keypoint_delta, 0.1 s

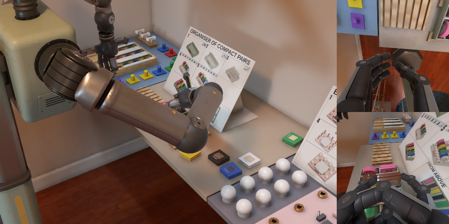R 19 915 1488, -34 52 78, 90 -7 44, 51, tips 0 -43 140, 23 -44 48, 0 25 150, -23 -45 45. L -261 853 1613, 0 100 0, 54 0 -84, 10, tips 0 15 145, 23 -13 147, 0 -13 147, -23 -13 146. Base. Camera 1020, -2 55 84, 100 3 0

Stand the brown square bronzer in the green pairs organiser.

R499499502513500506486502493t500506499i500501500m500489497r500500499 L500500500498500504502500496t500499500i500500500m500500500r500500500 B500500500
